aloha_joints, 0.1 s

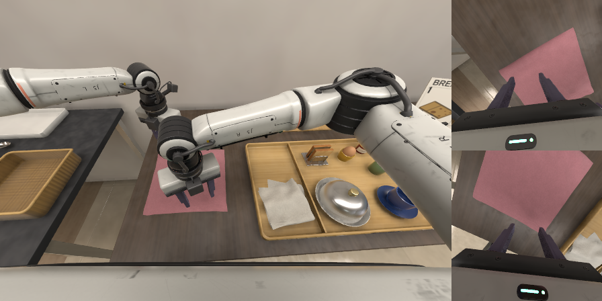R joints 89 -1 -98 100 -92 82 78, 318 80 916, 0 0 -100, 40 -92 0, 66. L joints 96 37 -107 86 -84 77 30, 518 205 919, 0 0 -100, -32 -95 0, 67. Torso joints 399. Base. Head 0 52. Camera 146 0 1361, 62 0 -78, 0 -100 0
[1.671, 0.639, -1.865, 1.509, -1.473, 1.347, 0.521, 0.52, 1.560, -0.024, -1.716, 1.749, -1.604, 1.432, 1.362, 0.52, 0.399, 0.000, 0.000, 0.000, 0.000, 0.902]

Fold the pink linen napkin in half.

[1.657, 0.571, -1.857, 1.431, -1.462, 1.349, 0.633, 0.52, 1.552, -0.079, -1.712, 1.683, -1.601, 1.435, 1.473, 0.52, 0.399, 0.000, 0.000, 0.000, 0.003, 0.901]
